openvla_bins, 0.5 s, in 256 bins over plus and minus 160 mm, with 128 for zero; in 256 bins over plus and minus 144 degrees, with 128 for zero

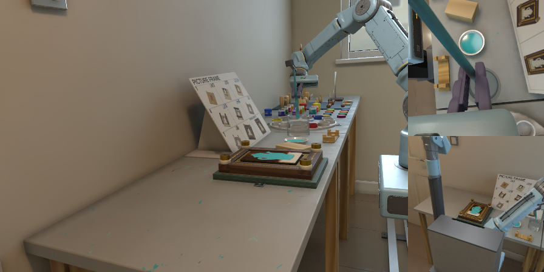R 350 -158 1314, -29 79 -54, -89 -3 45, 9. Base. Camera 304, -7 -98 -20

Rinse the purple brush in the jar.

127 155 138 128 128 128 0 128 128 128
